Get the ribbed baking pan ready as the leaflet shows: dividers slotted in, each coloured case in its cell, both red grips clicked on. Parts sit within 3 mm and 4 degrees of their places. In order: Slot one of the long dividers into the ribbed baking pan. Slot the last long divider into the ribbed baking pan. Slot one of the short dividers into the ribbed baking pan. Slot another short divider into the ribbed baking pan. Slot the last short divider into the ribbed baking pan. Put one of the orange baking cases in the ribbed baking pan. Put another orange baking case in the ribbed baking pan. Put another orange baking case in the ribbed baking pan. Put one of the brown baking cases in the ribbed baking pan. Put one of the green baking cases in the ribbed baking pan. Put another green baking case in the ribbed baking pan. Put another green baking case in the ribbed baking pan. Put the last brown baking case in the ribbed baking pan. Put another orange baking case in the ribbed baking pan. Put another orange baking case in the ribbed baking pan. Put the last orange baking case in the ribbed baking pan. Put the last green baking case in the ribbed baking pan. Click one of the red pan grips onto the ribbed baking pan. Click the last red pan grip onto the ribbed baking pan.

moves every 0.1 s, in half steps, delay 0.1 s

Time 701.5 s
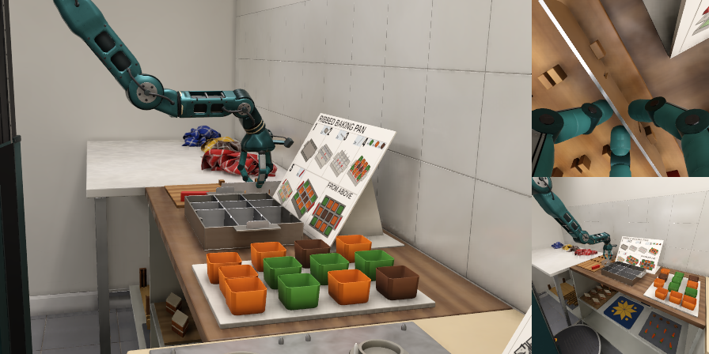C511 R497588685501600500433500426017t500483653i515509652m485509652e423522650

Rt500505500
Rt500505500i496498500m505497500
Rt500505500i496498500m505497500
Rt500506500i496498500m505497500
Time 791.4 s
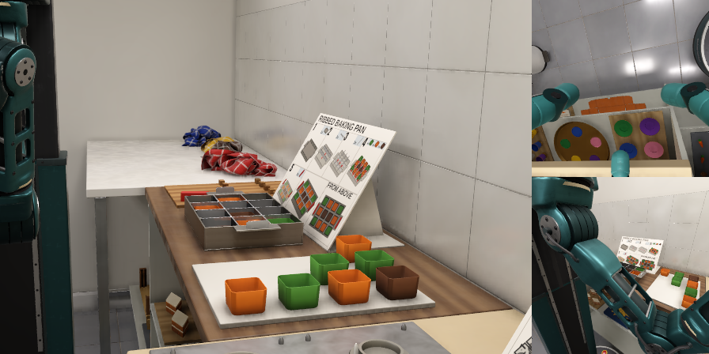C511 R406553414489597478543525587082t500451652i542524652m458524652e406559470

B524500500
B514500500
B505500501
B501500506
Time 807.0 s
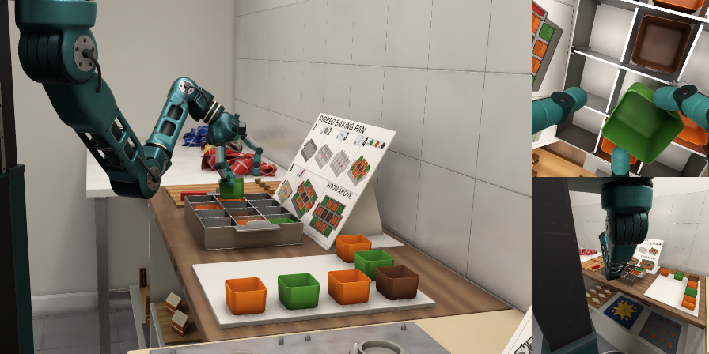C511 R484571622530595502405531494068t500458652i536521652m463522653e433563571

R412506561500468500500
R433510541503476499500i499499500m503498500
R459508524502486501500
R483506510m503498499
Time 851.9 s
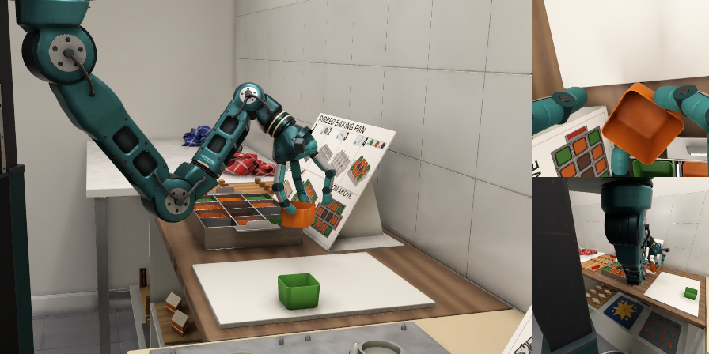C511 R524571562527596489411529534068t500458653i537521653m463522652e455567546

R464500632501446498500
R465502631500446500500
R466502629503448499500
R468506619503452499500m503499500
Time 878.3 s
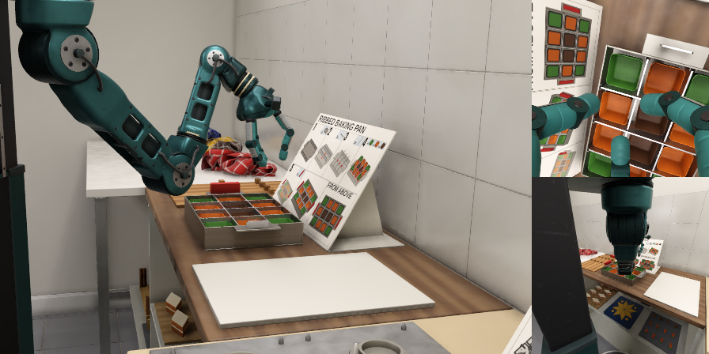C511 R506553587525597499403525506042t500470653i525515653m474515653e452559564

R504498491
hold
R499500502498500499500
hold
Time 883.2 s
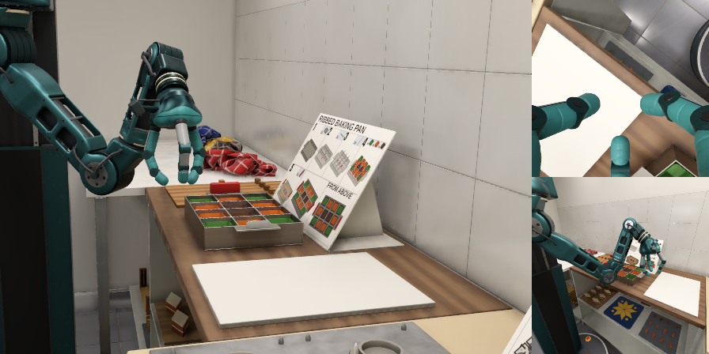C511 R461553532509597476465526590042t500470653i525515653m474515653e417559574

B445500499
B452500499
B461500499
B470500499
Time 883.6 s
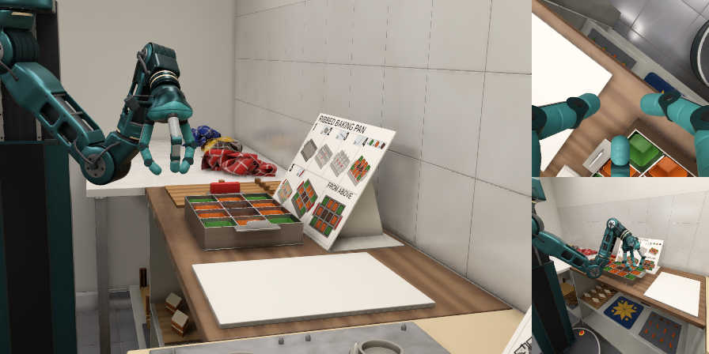C511 R455552553509597476465526590042t500470653i525515653m474515653e411559593

B481500500
B491500500
B498500502
B501500507
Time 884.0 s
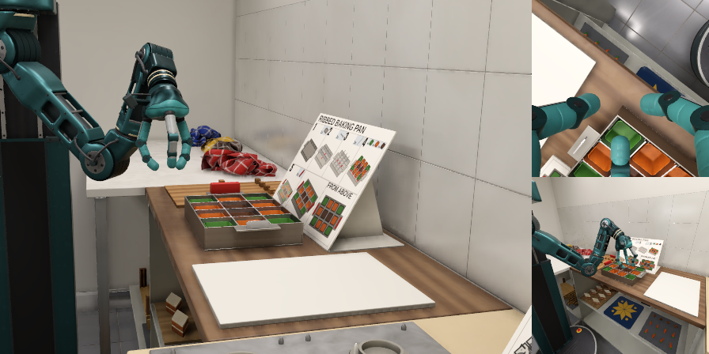C511 R453552560509597476465526590042t500470653i525515653m474515653e410559598

B502500515
B502500523
B502500530
R501500503 B503500537
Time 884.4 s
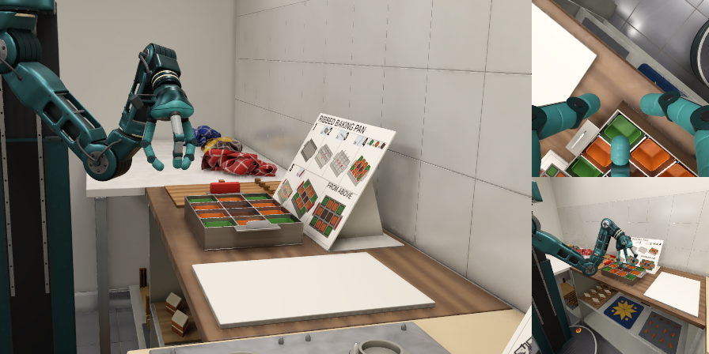C511 R456553564510597477461526588042t500470653i525515653m474515653e412559602

B504501543
B504501549
R500500500 B505501555
B505501561
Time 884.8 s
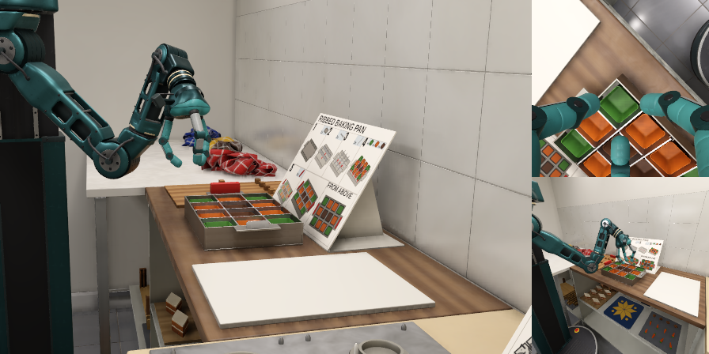C511 R464553575513597478451526584042t500470653i525515653m474515653e415559607

B506501566
B506501570
B506501575
R502500501 B506501579
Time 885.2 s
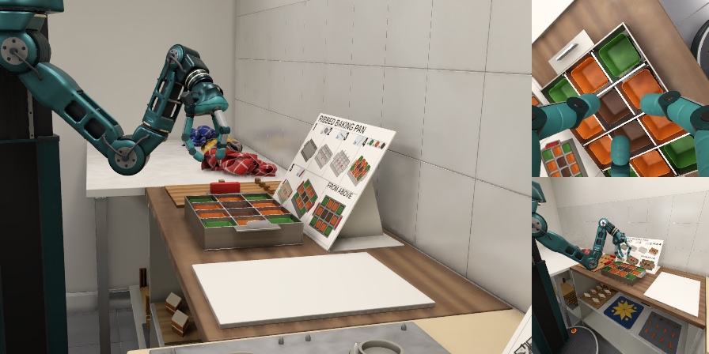C511 R475553600517597481435526571042t500470653i525515653m474515653e421559622

B507501582
B507501583
B507501585
B507501587
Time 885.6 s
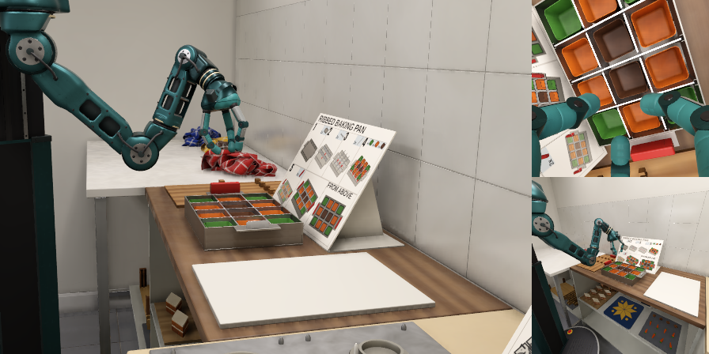C511 R481553629521597486420526554042t500470653i525515653m474515653e423559638

B507501589
B507501589
B507501589
B507501588
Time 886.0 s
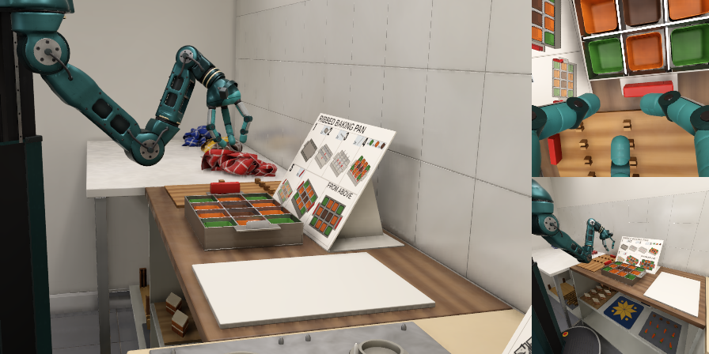C511 R480553656524597491410526535042t500470653i525515653m474515653e422559650

B507501586
R498500499 B507501584
B507501582
B506501578
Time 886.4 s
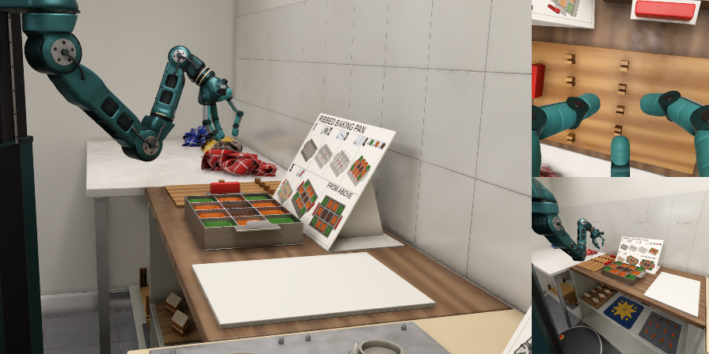C511 R470553689525597498404526508042t500470653i525515653m474515653e415559669

B506501575
B506501570
B505501565
B504501560
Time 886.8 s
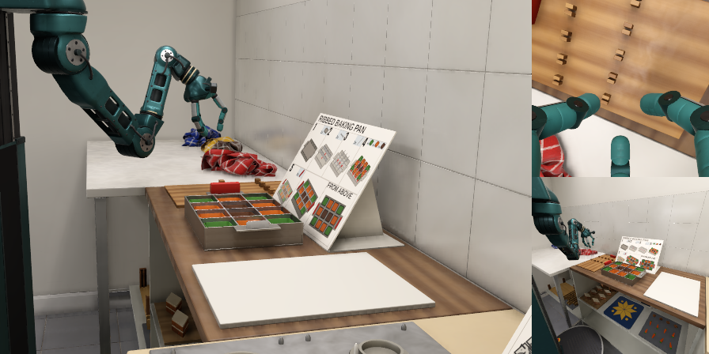C511 R456553712525597503404526488042t500470653i525515653m474515653e407559680

R501500498 B504501555
B504501550
B503501542
R503500499 B503501536
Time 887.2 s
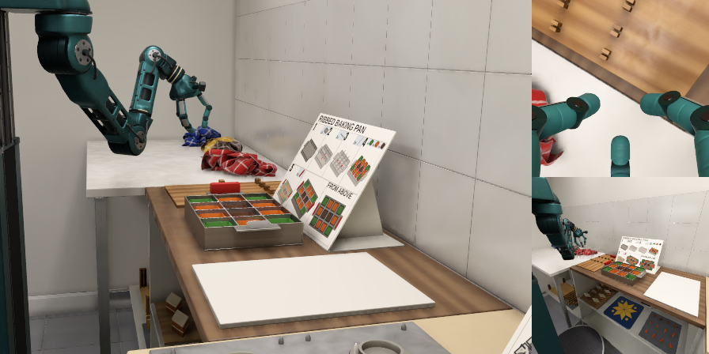C511 R444553726525597507407526473042t500470653i525515653m474515653e401559687

B502501530
B502501523
B501501515
R501498498 B500501508
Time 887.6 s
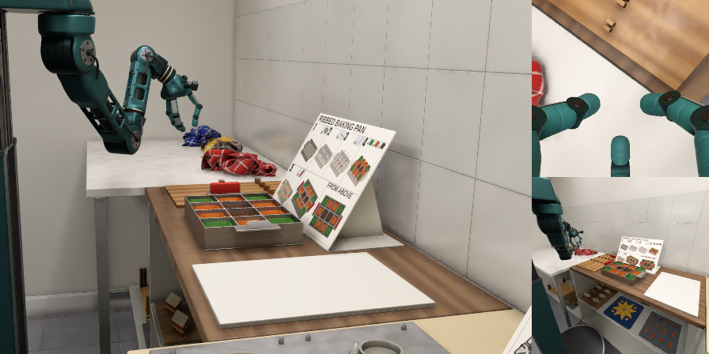C511 R437553732524597509410526466042t500470653i525515653m474515653e397559689

hold
hold
hold
hold
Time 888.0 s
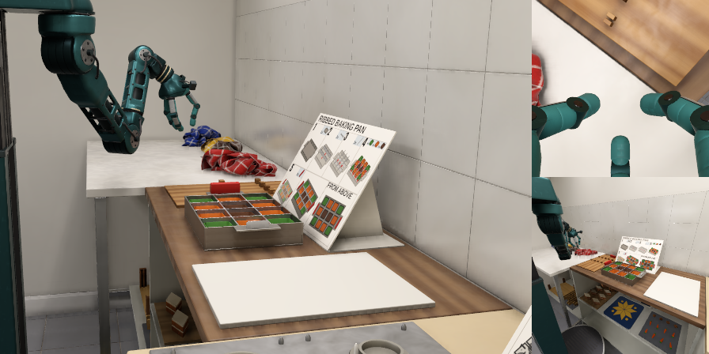C511 R436553732524597509410526465042t500470653i525515653m474515653e397559690

R504500500 B500500500
R529504493501502503500
R559510483502504505500
R594518472502508510500
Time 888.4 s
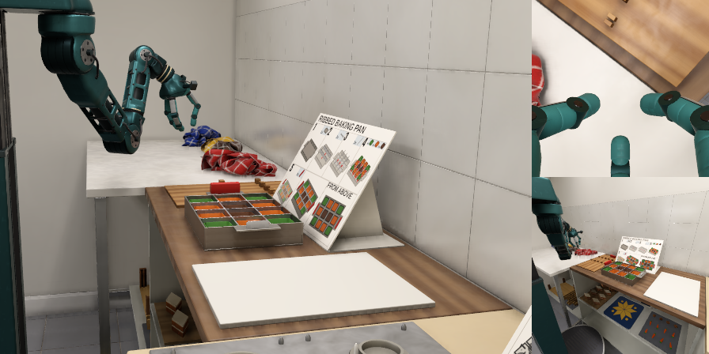C511 R440553732523597509409525466042t500470653i525515653m474515653e401559688

R618524467502510512500
R629530465504510512500
R629534465504508510500
R628538465506508511500
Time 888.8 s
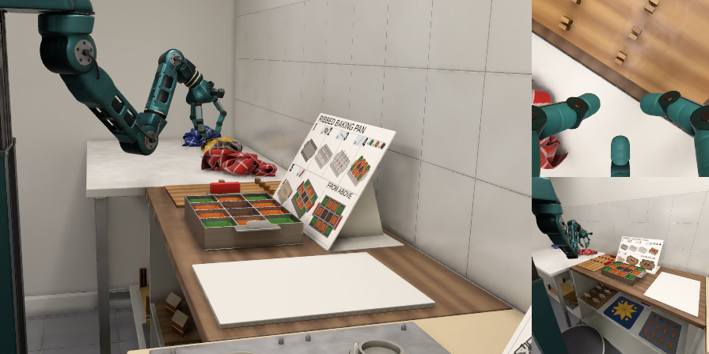C511 R463559725515598510405517472042t500470653i525515653m474515653e417558681

R628540465506510511500
R628540465504510510500
R628540465504510510500
R628538465507510509500
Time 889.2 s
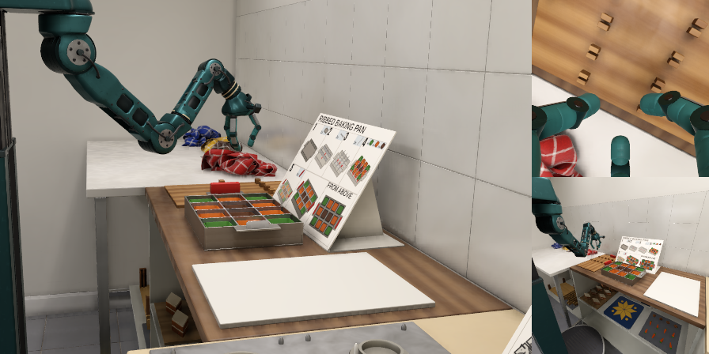C511 R489567718507599512403510479042t500470653i525515653m474515653e431553673

R628538465507510509500
R622536467505510509500
R613536469506508507500
R590534477505506504500
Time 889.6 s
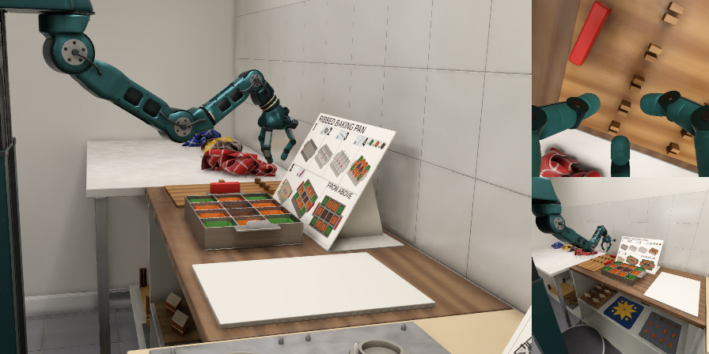C511 R515575710500599515401502486042t500470653i525515653m474515653e446540668

R561530484503504503500
R530518495
R511506500
R501500503
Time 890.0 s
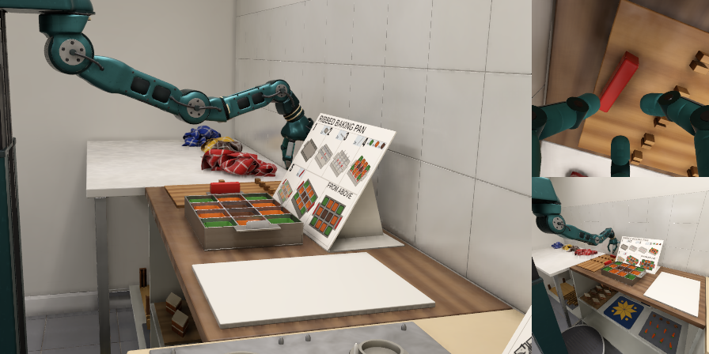C511 R526580707497598517401499489042t500470653i525515653m474515653e451532666

hold
R499504502
R500526504
R500552506
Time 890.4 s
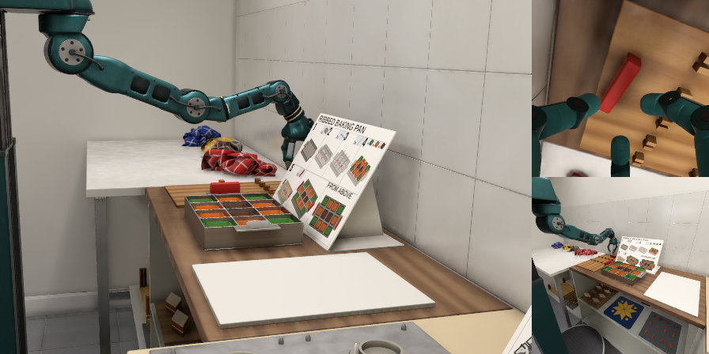C511 R526581707498599517401500489042t500470653i525515653m474515653e451532666

R498548506
R501526503501500498500
R502524501
R499540497
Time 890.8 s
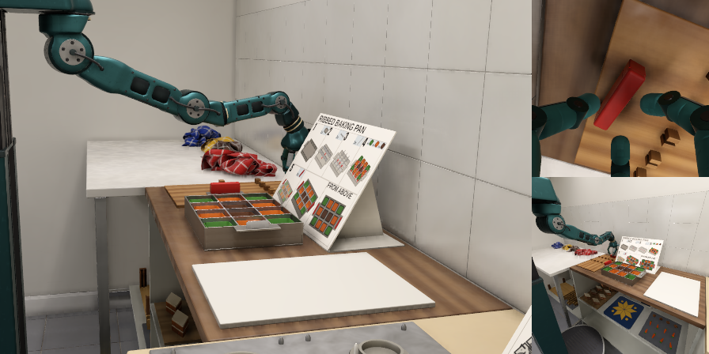C511 R526588708498599517401500489042t500470653i525515653m474515653e450533667

R498534499
hold
hold
hold
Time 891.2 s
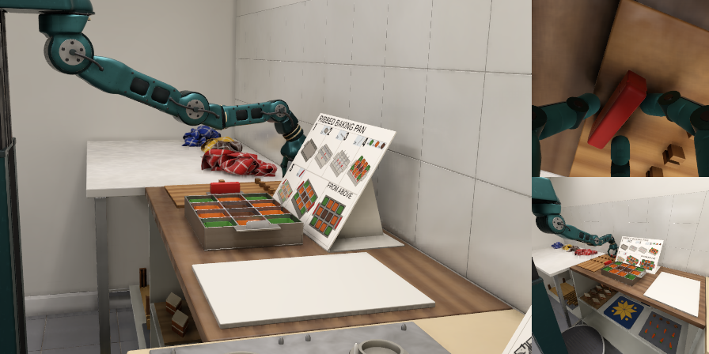C511 R526594708498598517401500489042t500470653i525515653m474515653e450534667

Rt500503500i498499500m503498500
Rt500506500i495497500m505497500
Rt500506500m505497500
Rt500506500i495497500m505497500
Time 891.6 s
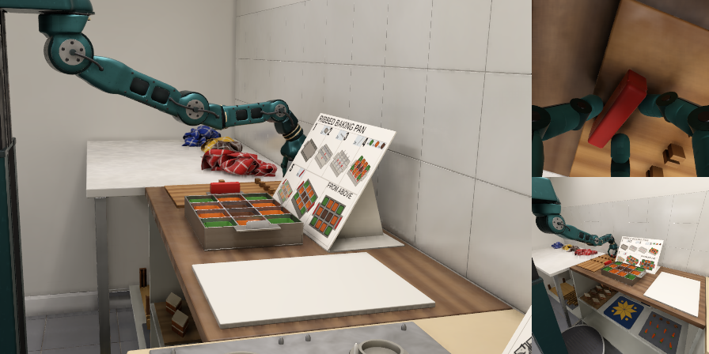C511 R526594708499598517401501489033t500475653i522513653m478513653e450534667

Rt500506500i495497500m505497500
Rt500506500i495497500m505497500
Rt500501499i499500499m506497499
Rt500500499i500500499m506496499
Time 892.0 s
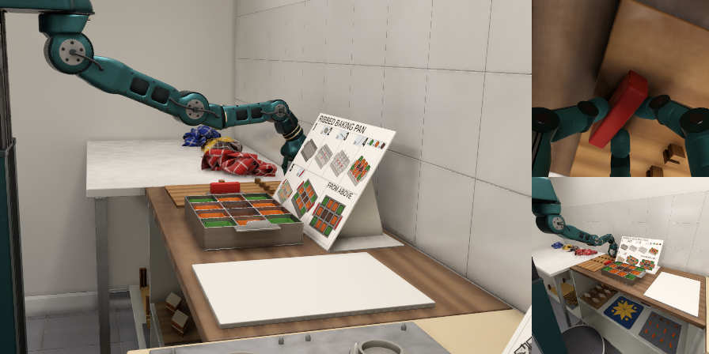C511 R526594708499598517401501489026t500479654i519511653m481511654e450534667

Rt500509497i491495496m509495496
Rt500528486i469482480m528484480
Rt500542471i456474458m542476457
Rt500547462i456474451m544474449
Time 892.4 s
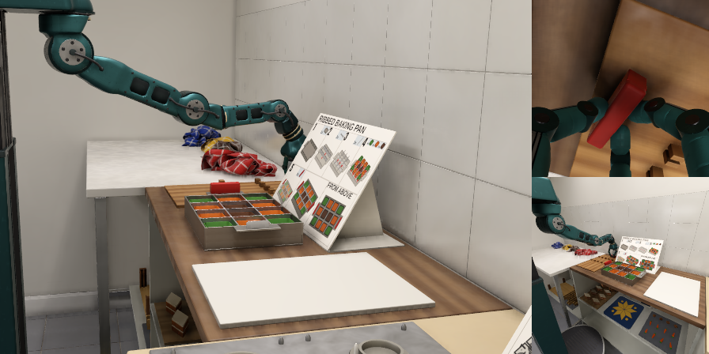C511 R526594708499598517401501489012t500477654i508505649m492505649e450534667

R500498500t500551459i463478459m537478458
R500474500t500551461i464479457m536479456
R500444500
R487416501495504496500
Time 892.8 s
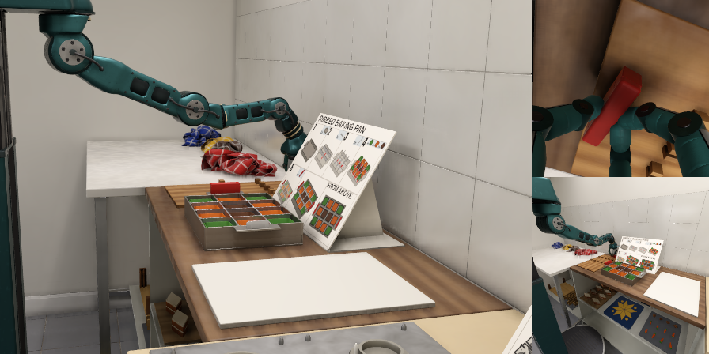C511 R526590708499598517401501489008t500475653i505503647m495503647e450534667

R467404497488510493500
R447414476485520489500
R437434450485528489500
R432458424486536488500
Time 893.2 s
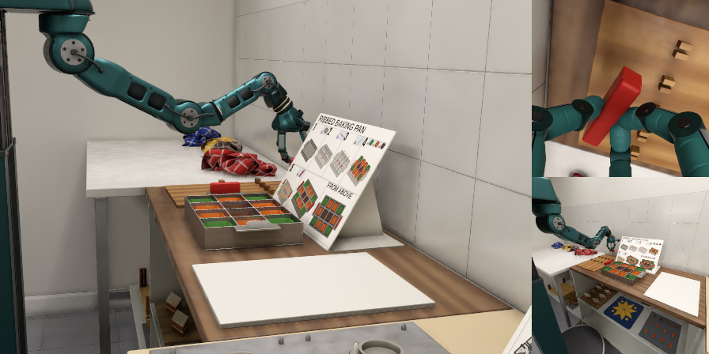C511 R518573705506599510400506498008t500475653i505503647m495503647e445540668

R431476402488540486500t500550463
R431492384492542488500
R440498375496544490500
R448500370499544493500
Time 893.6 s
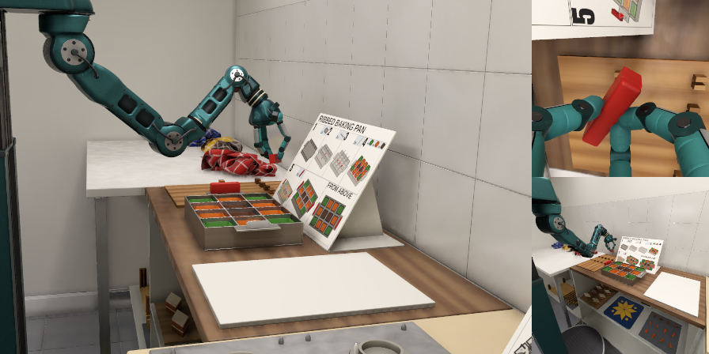C511 R503568681518598500406518529008t500475653i505503647m495503647e433558662

R458502367500542494500
R468502365502540494500
R476502362504540495500t500550464
R481504360506540496500
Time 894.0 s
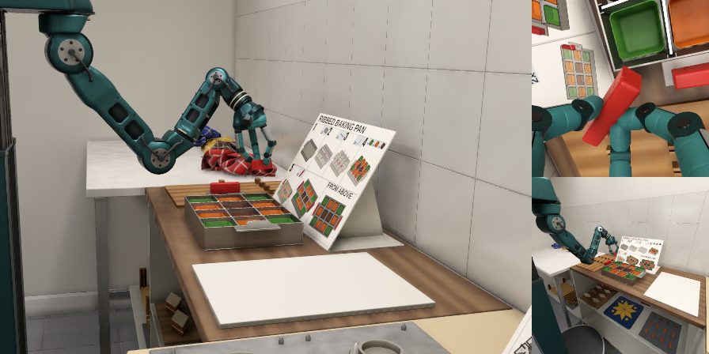C511 R496568654523597497419521555008t500475653i505503647m495503647e429566650

R487504360506538496500
R493504361507536499500
R499502363507536499500
R503504364508534501500
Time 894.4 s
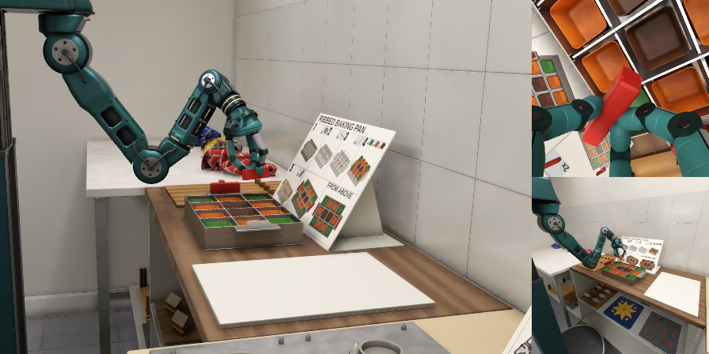C511 R494569629523597497434518573008t500475653i505503646m495503647e428568640

R505504363508534501500
R508504362508532501500
R511506364508532501500
R513512366509530504500
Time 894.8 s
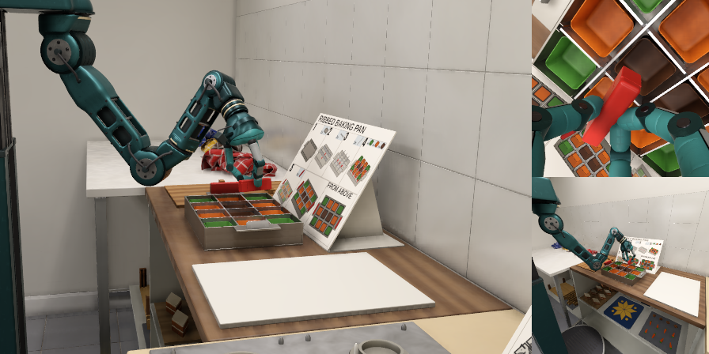C511 R495571597521598498455512589008t500475653i505503646m495503647e432566622

R513518371509528504500
R510524389507524503500
R509526421504518502500
R506522455502510501500
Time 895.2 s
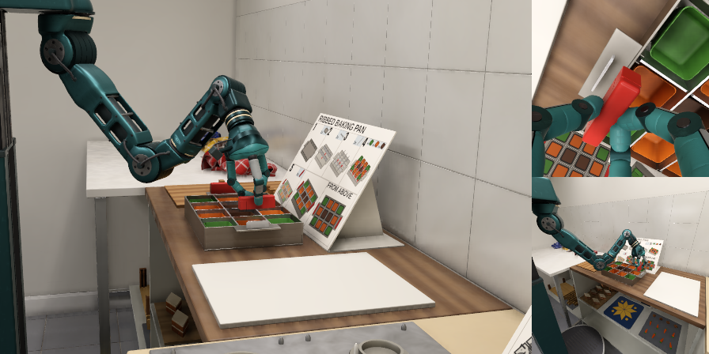C511 R497575574519598501471505596008t500475653i505503646m495503647e434561610

R503512482
hold
hold
R500506504504502500500
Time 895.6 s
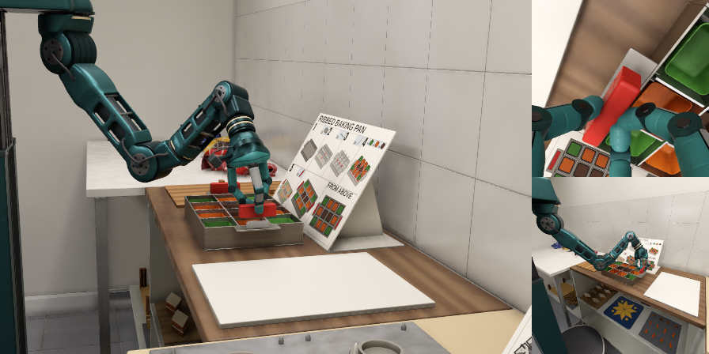C511 R498577572519598501473504596008t500475653i505503646m495503647e434561609

R502512505510502498500
R500516504
R499518502
R499522502
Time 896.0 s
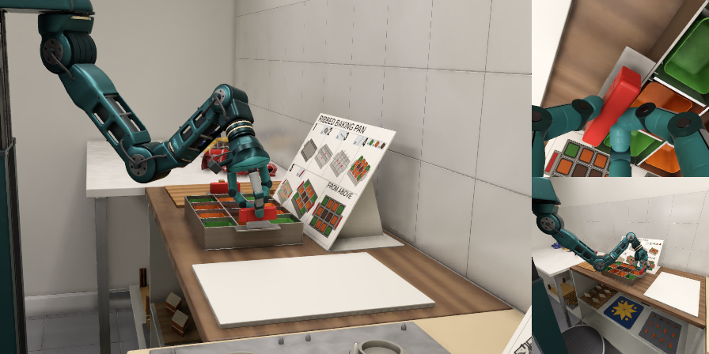C511 R498579573520598505474501596008t500475653i505503646m495503647e433561608

R500524500t500550465i465480456
R499516502i465480458
hold
R501502503
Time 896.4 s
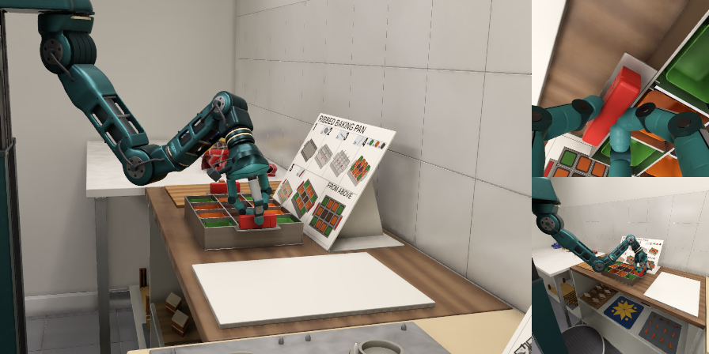C511 R498583573520598505474501596008t500475653i505503646m495503647e431563609

hold
R501504503
R501510503
R500520500502500501500
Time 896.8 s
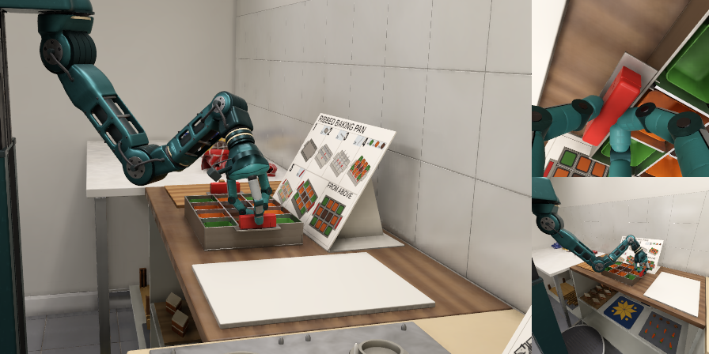C511 R498583573520598504474501596008t500475653i505503646m495503647e431563609

R500528500
R502534501m536479457
R502536501t500551463i465480459
hold
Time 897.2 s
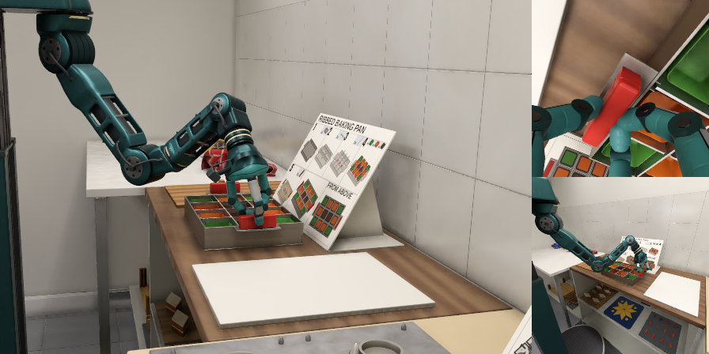C511 R498583573522598504474502596008t500474652i505503646m495503646e431564609

R501532503
hold
R501530503
R501522503
R501510503
R501500503
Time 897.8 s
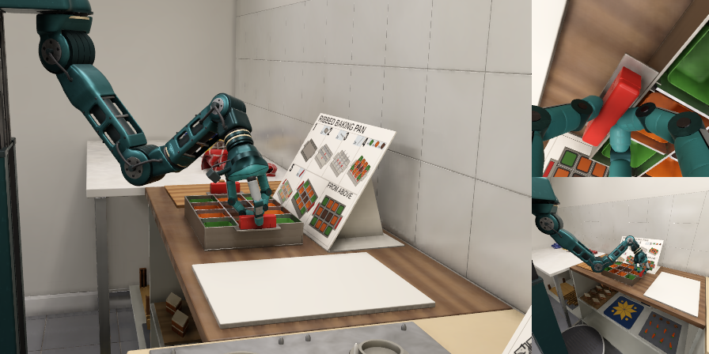C511 R498583573521598504474502596008t500474652i505503646m495503646e431563609

R501492503
R499490502
hold
hold
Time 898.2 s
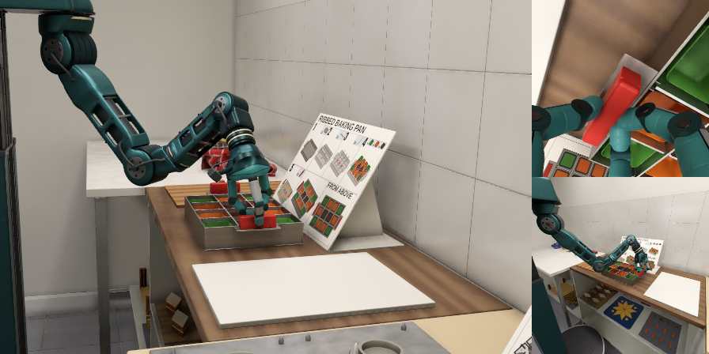C511 R498583573519598505474500596008t500474652i505503646m495503647e432563609

Rt500529486i479488482m522487481
Rt500500499i499500500m501500500
Rt500499500i501500500m499500500
Rt500498500i501500500
R501496503t500499499i501500499m499500499
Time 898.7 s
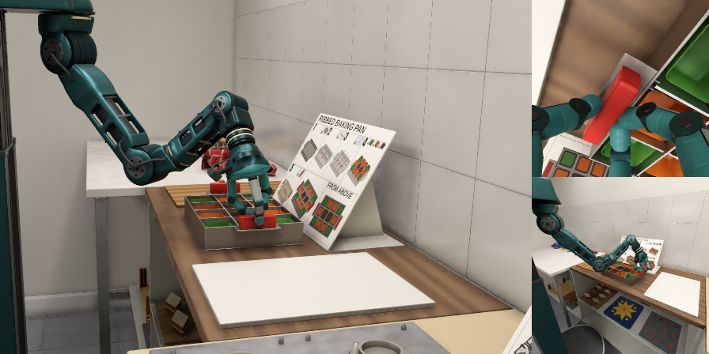C511 R498582573519598505474500596013t500471653i507504648m493504648e432563609

Rt500499499i501501499m499501499
Rt500495499i512507502m489507502
Rt500495500i514508504m485508504
Ri514508504m486508504
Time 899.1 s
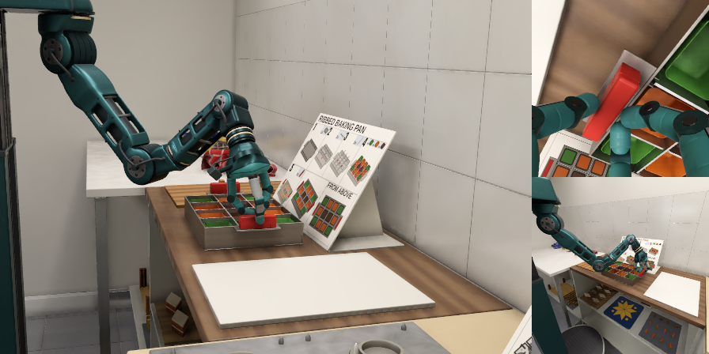C511 R498582573520598505474500596025t500467652i513508648m487507649e432563609

Rt500501500i509505503
R498486499t500503500m495503501
R498458499t500505500
R492434514492496503500m498501501
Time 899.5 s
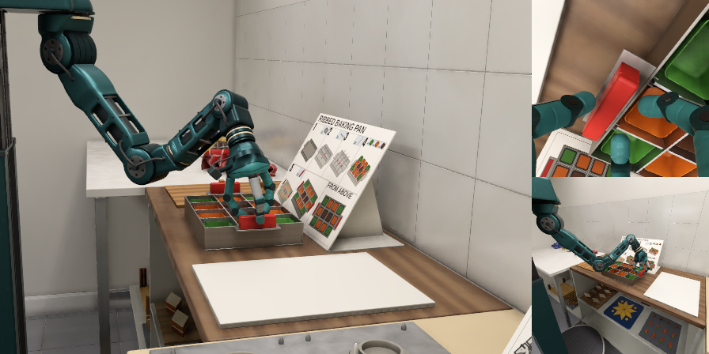C511 R498581573519598505474500596042t500467652i524514652m477513652e432562609

R477422540478486506500
R466416561469480511500
R461410568465478511500
R464420561470480509500
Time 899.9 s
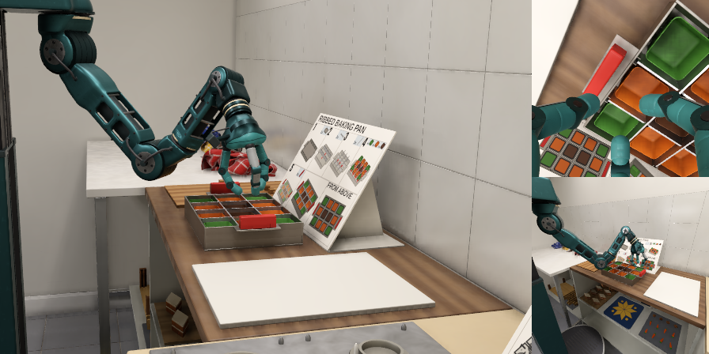C511 R494566579516599494466511593041t500470652i524514652m475515653e437560613

R471444549475484507500
R481468529484490506500
R493488512492494503500
hold
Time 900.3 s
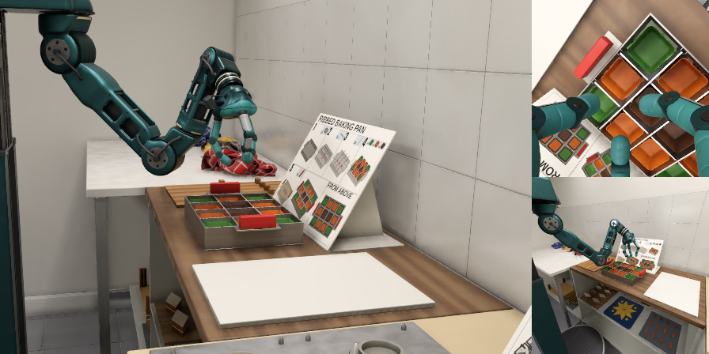C511 R488553589513597478455526585041t500470652i524514652m475515653e440559622

R500500500
hold
hold
hold
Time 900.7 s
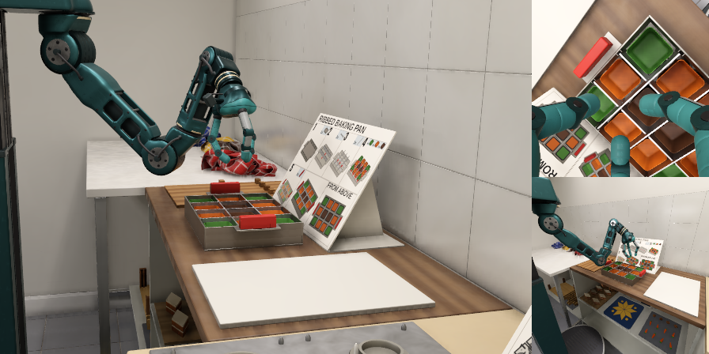C511 R488553589513596477454526585041t500470652i524514652m475515653e440559623

hold
hold
hold
hold
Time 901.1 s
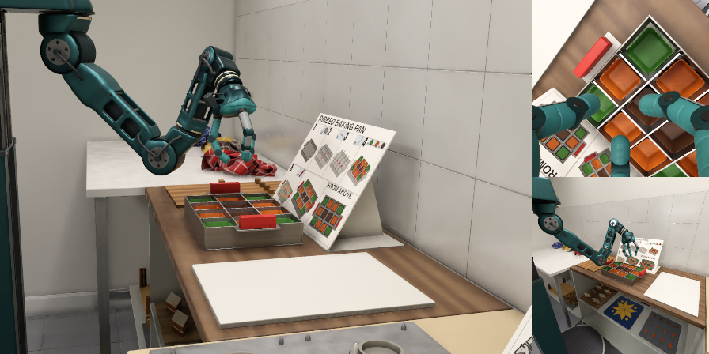C511 R488553589513597477454526585041t500470652i524514652m475515653e440559623

done
